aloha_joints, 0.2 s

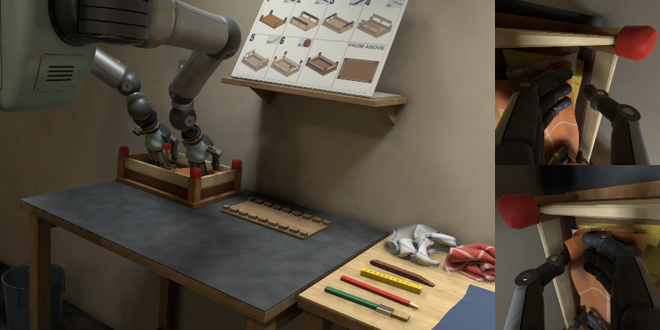R joints 89 4 -126 69 -47 -27 -13, 724 -63 66, 61 -11 -78, -77 13 -62, 14, tips 0 -17 145, 23 15 147, 0 15 147, -23 15 147. L joints 87 20 -123 73 -30 -21 -47, 752 116 67, 62 -9 -78, 77 -13 62, 15, tips 0 17 145, 23 -15 146, 0 -16 147, -23 -15 147. Torso joints 790. Base. Camera -617 -862 480, 87 44 -24, 47 -88 9
[1.520, 0.342, -2.147, 1.269, -0.517, -0.375, -0.815, 0.12, 0.000, 0.017, 0.145, 0.023, -0.015, 0.146, 0.000, -0.016, 0.147, -0.023, -0.015, 0.147, 1.546, 0.075, -2.199, 1.202, -0.822, -0.469, -0.229, 0.11, 0.000, -0.017, 0.145, 0.023, 0.015, 0.147, 0.000, 0.015, 0.147, -0.023, 0.015, 0.147, 0.790, 0.000, 0.000, 0.000]

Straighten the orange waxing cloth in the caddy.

[1.524, 0.347, -2.146, 1.279, -0.513, -0.385, -0.815, 0.12, 0.000, 0.016, 0.145, 0.023, -0.015, 0.146, 0.000, -0.016, 0.147, -0.023, -0.015, 0.147, 1.550, 0.075, -2.198, 1.203, -0.823, -0.472, -0.230, 0.12, 0.000, -0.018, 0.145, 0.023, 0.014, 0.147, 0.000, 0.015, 0.147, -0.023, 0.014, 0.147, 0.790, 0.000, 0.000, 0.000]
